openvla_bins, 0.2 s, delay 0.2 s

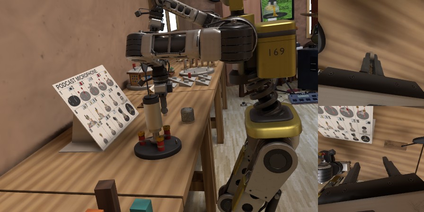R -40 -284 1380, -19 95 24, -12 -26 96, 66. L 24 17 1258, 13 95 28, 13 -30 95, 9. Base. Camera 1256, -13 -95 -28

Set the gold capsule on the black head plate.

128 128 128 128 128 128 154 122 116 102 123 101 121 0 128 128 128
